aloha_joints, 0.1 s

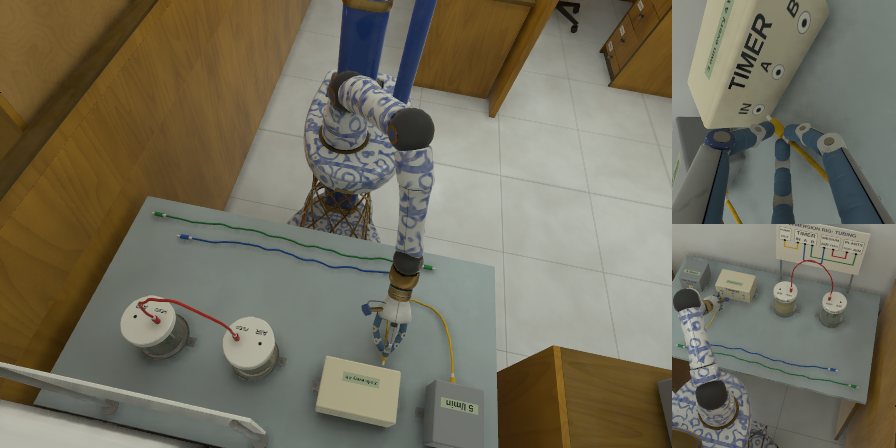R joints -33 58 -4 97 55 -23 154, 650 233 42, 70 -1 -71, -71 0 -70, 11, tips 0 -21 146, 9 3 147, -10 4 147. Torso joints 572. Base. Camera 951 82 1102, -52 -4 -85, -19 98 7
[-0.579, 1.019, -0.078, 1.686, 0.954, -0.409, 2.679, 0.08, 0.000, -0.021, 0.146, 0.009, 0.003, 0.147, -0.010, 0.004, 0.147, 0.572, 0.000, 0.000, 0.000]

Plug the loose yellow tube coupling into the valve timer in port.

[-0.577, 1.022, -0.079, 1.675, 0.957, -0.405, 2.676, 0.00, 0.000, -0.022, 0.146, -0.002, 0.003, 0.142, 0.000, 0.003, 0.142, 0.572, 0.000, 0.000, 0.000]
